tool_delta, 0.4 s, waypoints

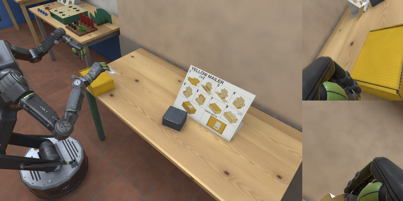R -299 783 1130, 55 47 69, 28 -88 38, 0, tips 15 40 124, 21 50 125, 4 51 124, -12 47 121, -27 49 109. L -527 849 1357, 12 99 -8, -98 13 17, 0, tips 15 -41 124, 21 -51 125, 4 -49 125, -13 -51 121, -27 -53 109. Base. Camera 1808, 0 69 72, 100 0 0

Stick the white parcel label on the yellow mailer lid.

R597474500500483509501t502508498i499492497m500499500r500499499l500500500 L513402516503507525500t500497499i500503499m500501499r500499500l500500500 B500500500
